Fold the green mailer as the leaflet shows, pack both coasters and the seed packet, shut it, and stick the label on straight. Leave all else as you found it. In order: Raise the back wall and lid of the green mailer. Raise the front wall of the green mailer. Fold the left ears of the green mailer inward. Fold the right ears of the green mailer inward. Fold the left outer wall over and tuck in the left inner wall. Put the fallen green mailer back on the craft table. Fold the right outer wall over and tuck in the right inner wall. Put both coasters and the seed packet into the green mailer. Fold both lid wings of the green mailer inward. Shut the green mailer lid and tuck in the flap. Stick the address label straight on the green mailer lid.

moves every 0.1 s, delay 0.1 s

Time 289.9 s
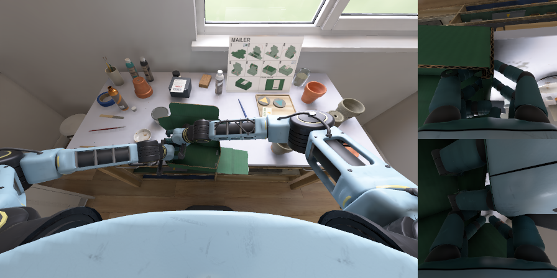C560 R455638330431568524429430492000t519496629i519511631m481510631r481490631e564577300 L454652321508591542401503512007t518513628i519490627m481490628r481513628e384574271 E501559

hold
hold
hold
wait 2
L499499496500500501500t500501500i500498500m500497500r500501500
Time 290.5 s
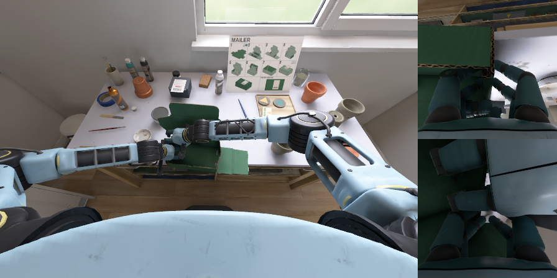C560 R455639330431568524429430492000t519496629i519511631m481510631r481490631e564577300 L455652321508591541401503513009t518514628i519489628m481489628r481514628e384574271 E501559

L499497492501499502500t500502500
L499495489501499503500
L499495490r500501499
Lt500499500
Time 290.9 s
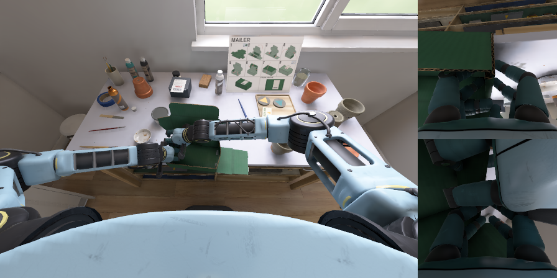C560 R455639330431568524429430492000t519496629i519511631m481510631r481490631e564577300 L454651317506590542401501512012t518516628i519487628m481486628r481515628e384574270 E501559

L499499497500500501500
hold
L500501500
Lr500500501
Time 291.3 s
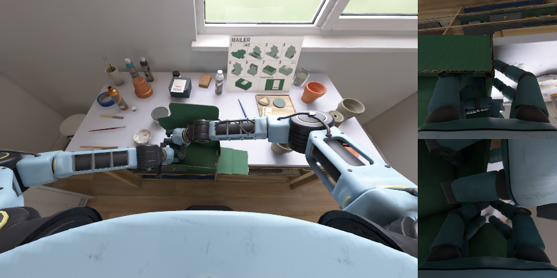C560 R455639329431568524429430492000t519496629i519511631m481510631r481490631e564577300 L454650316505590542401500512012t518515628i519487628m481486628r481515627e384575270 E501559

L499499500499500500500t500505501i500493501m500493501r500505502
L498491497t500510502i500489502m500490502r500508502
L496481494498500500500t500511502i500489502m500490502r500509502
L495474492496500499500t500507502i500491502m500492502r500507502
L494472492495500498500r500505501
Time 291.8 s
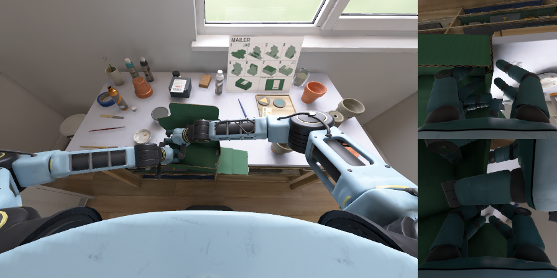C560 R455639329431568524429430492000t519496629i519511631m481510631r481490631e564577300 L453646315505591541401500512031t518525630i519478629m481477630r481523630e382572268 E501559

L494472492494500497500t500501501m500497501r500503501
L493473494493499497500t500506501i500492501m500492501r500508501
L489481497491495494500t500518500i500481501m500481501r500519501
L484491501488490491500t500529500i500471501m500471500r500529500
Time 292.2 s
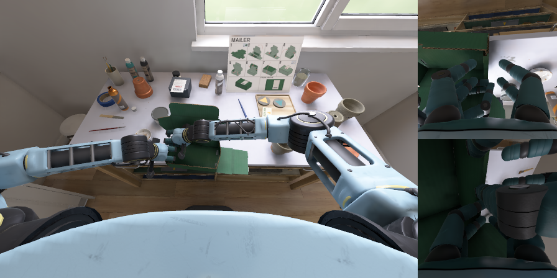C560 R455639330431568524429430492000t519496629i519511631m481510631r481490631e564577300 L451636312508594534401504511042t518529632i519471631m481471631r481529631e378566265 E501559

L479497503487486489500t500535498i500464498m500464498r500536498
L478499504487485488500t500537490i500461490m500461490r500539490
L478500504487485488500t500539482i500458482m500458482r500542482
L480501504487485488500t500528484i500469483m500469483r500531483
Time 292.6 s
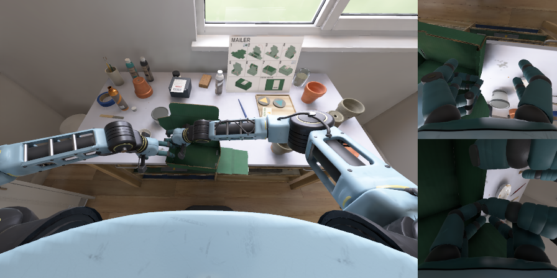C560 R455639330431568524429430492000t519496629i519511631m481510631r481490631e564577300 L445634312516596521402518493112t518572627i519431628m481431628r481569628e375561259 E501559

Rt502461507 L482503506488483490500t500516489i500481487m500477483r500519487
L484503509489480491500m500484485
R503518497i500496500 L484504513490477492500m500488487
R500501501500500500500i500494499 L502499502502503501500i500499499m500491490r500501499
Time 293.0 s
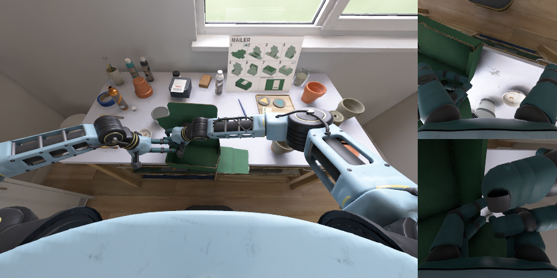C560 R454638331432570523427432494003t521494629i519514632m481510631r481490631e561574301 L441637311523597510406525475112t518594613i519406613m481405613r481594613e374560257 E501559

R502502497497501502500t499463507i500493499
Rt500467505 L506497500
Rt500473503 Lm500500499
Rt499474503i500500499 Lm500502502
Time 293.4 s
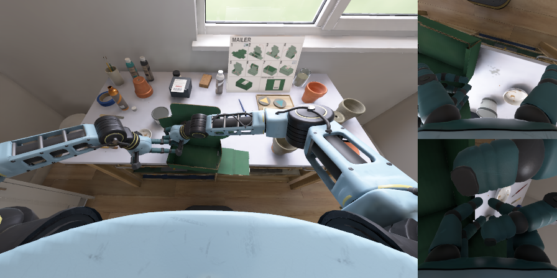C560 R454636330432570521428431497007t520485633i519508631m481510631r481490631e562573300 L442636311521597512404523482112t518594613i519405613m481401608r481595613e375560256 E501559

Rt499476503i500501500 Lt500497502i500503502m500505505r500497502
Rt500477502 L497501498t500487509i500513509m500514510r500486509
Rt500479502i500501500 L491503494t500487509i500513508m500514509r500487508
Rt500480502i500501500 L486504491t500487508i500511506m500513508r500489506
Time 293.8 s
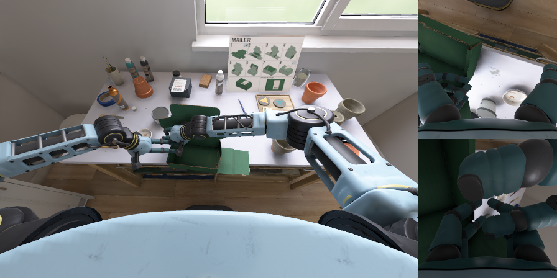C560 R454636330431570522428431496007t519485633i519508631m481510632r481490631e562574301 L441636310522597512405524481112t518587618i519412618m481410617r481588618e374559255 E501559

Rt500481503 L485504488t500489507i500510506m500512507r500489507
Rt500481503 L489501493501503503500t500490506i500511507m500512508r500489507
Rt500482503 L495497501503509506500t500487507i500512508m500512508r500488508
R505504500502500499500t500483503 L500495507504513509500t500488505i500512507m500511507r500488506
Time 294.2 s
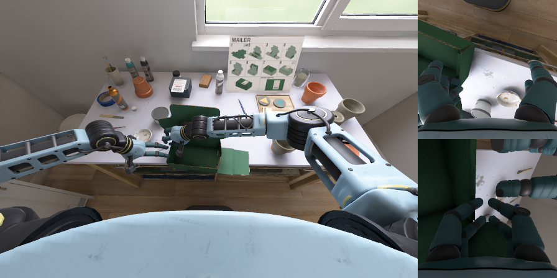C560 R454637330431569522428430495007t519486633i519509631m481510631r481490631e563574301 L436637307521597512404523483112t518573627i519425626m481425626r481574626e373557252 E501559

R506500499504500499500t500484503 L502494509504515510500t500489503i500512504m500512504r500488504
R507496497506500500500t500485503 L502493509505515510500t500488501i500513502m500513502r500488502
R506493496507500500500t500485502i500503501m500503500r500498500 L502493508505515510500t500488500i500512501m500511501r500486501
R520491494t500475498i500515501m500515500r500486500 L502495505504511508500t500488500i500512500m500512500r500488500
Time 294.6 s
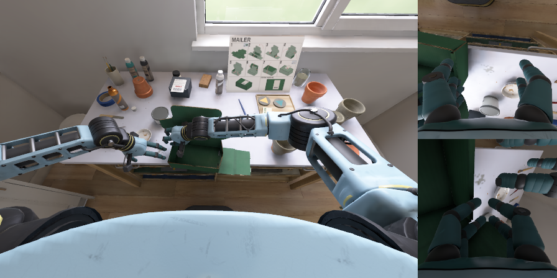C560 R456635329432569525428431492013t518480634i519509631m481510632r481490631e565575299 L436634310512598514401512502102t518558631i519439631m481440631r481560631e374559255 E501559

R540489493503500500500t500465493i500527500m500526499r500474499 L501497502t500489500i500511500m500511500r500489500
R557488492t500465491i500528499m500527499r500472499 Lt500489500i500511500m500511500r500489500
R565489490t500475493i500520499r500480499e559482487 L502499500t500495500i500511500m500511500r500489500
R565494486498501497500t501486496r500490500 L511500504500500501500t500495500i500504500m500504500r500496500
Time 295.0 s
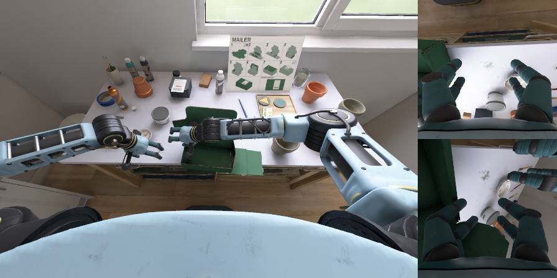C560 R470631327432568528428432489070t518448628i519534631m481534631r481466631e583572296 L436634311507598516401506510075t518544631i519452631m481452631r481547631e375559256 E501559

R562499482496501493500t501497499 L524500510501500503500i500504500m500504500r500496500
R561503478495502490500t501503501m500502500 L534500515501500505500t500499500i500501500m500501500r500499500
R561505476494503488500t500512504 L539500517501500505500t500495500i500510500m500509500r500490500e524520544
R561506475494503488500t500515504 L540500517502500505500t500499500i500500499m500500499r500500499e528517544
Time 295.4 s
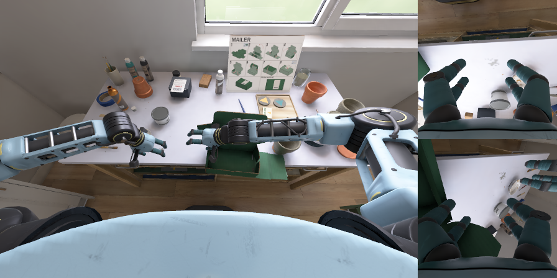C560 R492630320438574527422438493081t519443627i519540631m481540631r481460631e599565289 L444634315504599517400502510068t518541631i519457631m481457631r481542631e380565268 E501559

R561507475493503487500t499514503 L539499516502500505500t500494499i500508499m500508499r500492499
R561507475493503487500t499510502 L535505514502500505500t500502500i500499500m500499500r500502500
R560507475494503487500 L529515512501500504500i500499500
R554517475495502489500t500502500 L520526508
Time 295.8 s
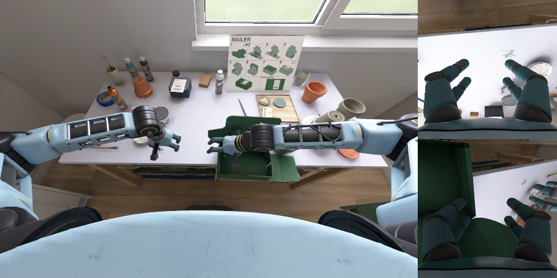C560 R514633312451584523413450501065t518459631i519540631m481540631r481460631e611559278 L457635321497598518401496510060t518538631i519462631m481461631r481538631e391571281 E501559

R547531476496502490500e518499475 L510535503
R538541474500502490500 L503540499
R531541472506502489500 L500542498
R525534466515503487500 L499534498
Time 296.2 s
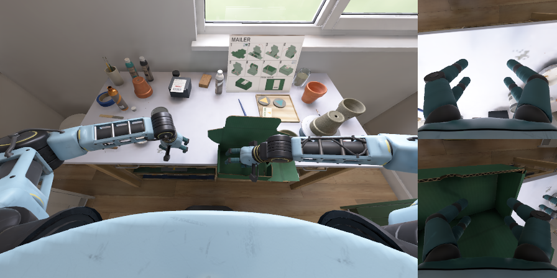C560 R531644303463590523408461504064t518460631i519540631m481540631r481460631e617561269 L461647323496598518401494509064t518540631i519460631m481460631r481540631e396577282 E501559

R520525461525505484500 L499524498
R519517459531507483500 L498515498
R520513461535508484500 L499511499
R519520467535509485500e482554483 L499508499
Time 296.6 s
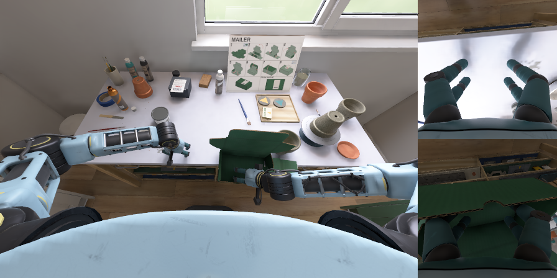C560 R540654291483585550402480500064t518460631i519540631m481540631r481460631e616574262 L461656323496598518401494510064t518540631i519460631m481460631r481540631e397580282 E501559

R515531474536510486500
R510542487534511488500
R505548501531511490500e451561487
R502538506522508493500e462543485 Li500498501
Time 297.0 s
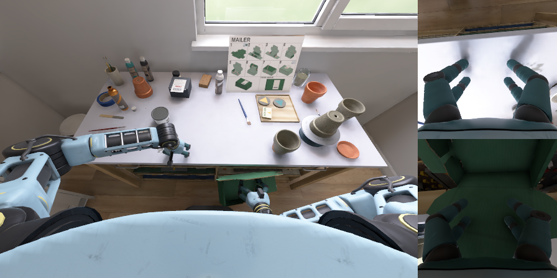C560 R546666284503557582400496507064t518460631i519541631m481540631r481460631e603596258 L461657323497598518401495510063t518540631i519461630m481460631r481540631e397580282 E501559

R501521504
R501507501503502498500
Li500498502
Li500497502
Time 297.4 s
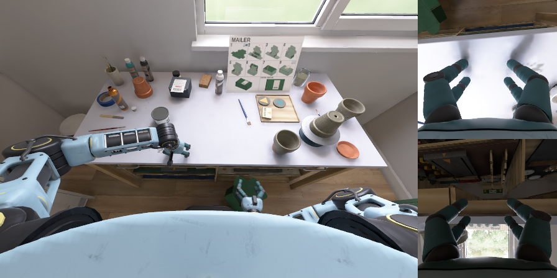C560 R547673286510544589401499512064t518460631i519541631m481540631r481460631e598602256 L461657323497598518401496510063t518540631i519461630m481460631r481540631e397580282 E501559

R500500500500500500500
hold
Li500496501
hold
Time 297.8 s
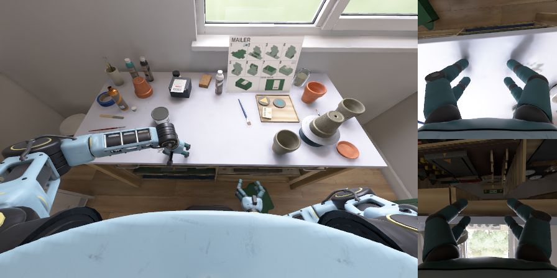C560 R547673286510544589401499512064t518460631i519541631m481540631r481460631e598602256 L461657323498598518401496510063t518540631i519461631m481460631r481540631e397580282 E501559

R501499499t500504500i500496500m500496500r500503500 L499503499
R508495488501499499500t500505500i500493500m500493500r500507500 L495486498
R518491475502498498500t500503500i500498500m500497500r500502500e516493483 L489464496501499501500
R524489472505494493500t500506500i500491499m500491499r500509499e519491478 L476452491500498499500i500499500
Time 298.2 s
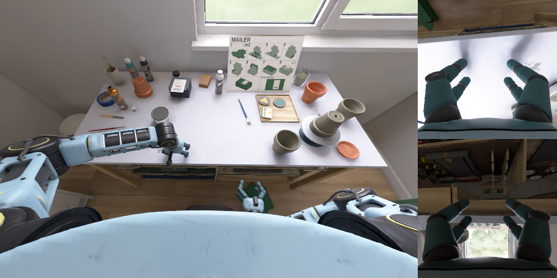C560 R549671282510544589401500511056t518464631i519536631m481536631r481464631e601601253 L459652322497598518401495510067t518540631i519458632m481460631r481540631e394578280 E501559

R524490479508489488500t500501500i500499500m500499500r500501500e518490478 L461454486499497497500i500501499
R522491487511486485500e514491484 L449461484498496495500i500502499
R520492492512484483500e512491488 L444465484497496494500
R520492493512484483500m500502500e512490488 L442469483497496495500
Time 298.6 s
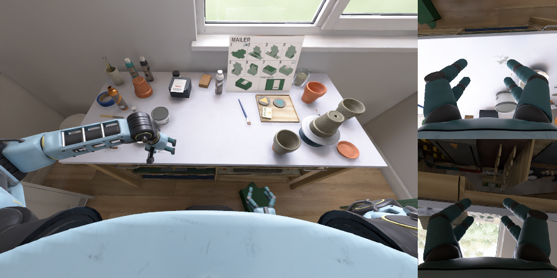C560 R557668277502532595401517496053t518465631i519535631m481534631r481465631e606597247 L444636318502599517400501505065t518540631i519459631m481459631r481540631e380566268 E501559

R521492494512484483500r500499500e511490490 L441472481497497496500
R521492494512484483500e511489490 L439478480498498497500
R521492494513484483500e511489491 L438484478498499498500
R521492494513484483500 L437488478
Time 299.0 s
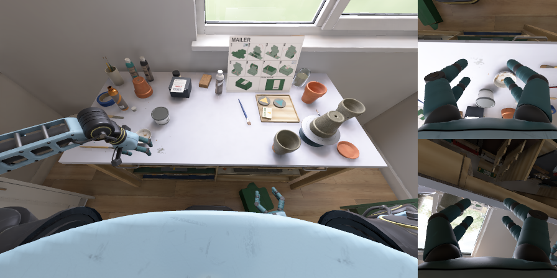C560 R565665275487518597410539481054t518465631i519535631m481535631r481465631e611593243 L422628311506599514400506502065t518540631i519459631m481459631r481540631e372552247 E501559

R522493494512485483500 L437490478498500501500
R522493494512485483500 L437491478498500501500
R521492495512484483500 L437492477498500501500
R521492495512484483500e509487495 L445493468498500501500e509479457
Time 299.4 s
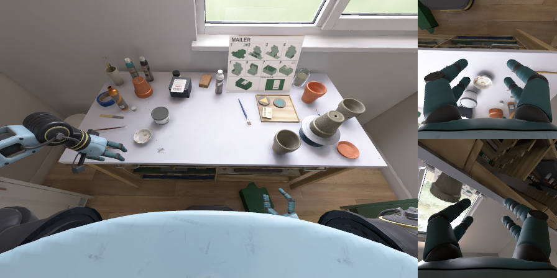C560 R572661273471508595426561472054t518465631i519535631m481535631r481465631e614589242 L399625303506599513400506502065t518540631i519459631m481459631r481540631e372542230 E501559

R521492495512484484500e509487494 L455494456498499501500e513479454
R521492494512485484500e508488496 L467495445498499500500e519477451
R521492494512485483500 L477496438497500500500e524475450
R521492495512484483500 L483496436e530475451
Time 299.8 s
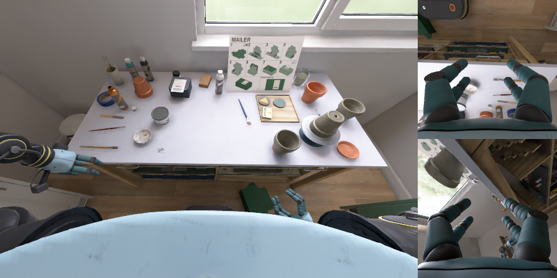C560 R579658271454503589447579470054t518465631i519535631m481535631r481465631e617584241 L385623285506599510400506502065t518540631i519459631m481459631r481540631e379534212 E501559

R521492496512484483500 L485497437497500501500e533476454
R521491496512484484500 L490498454
R521491496512484484500 L495499476498500500500
R521491496511485483500
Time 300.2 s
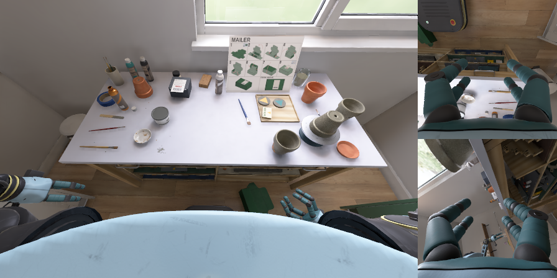C560 R586655270437502578471592474054t518465631i519535631m481535631r481465631e619579242 L381622268505599509400505502065t518540631i519459631m481459631r481540631e388527200 E501559

R520491497511485483500
R520491496512485483500
R521491496512484483500
R521491496512484483500
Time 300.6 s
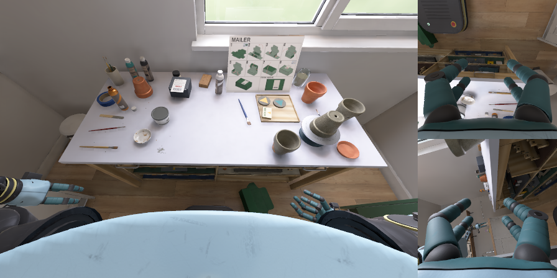C560 R593652267424507565496599485054t518465631i519535631m481535631r481465631e622574241 L381622268506600508400506502065t518540631i519459631m481459631r481540631e388527199 E501559

R520491496512484484500
R520491496512484484500
R520491496511485484500
R514493497508489488500
